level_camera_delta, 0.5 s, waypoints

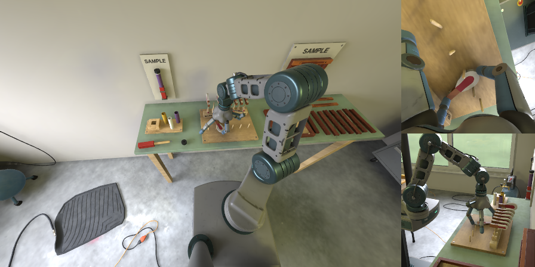R 117 627 478, 0 100 -1, -91 0 -40, 160, tips 0 -126 136, 37 0 159, 0 124 138, -76 0 157. Base. Camera 646, 0 82 57, 100 0 0

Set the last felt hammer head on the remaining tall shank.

R498479504501500501500t500500500i495500499m500502498r505500501 B500500500
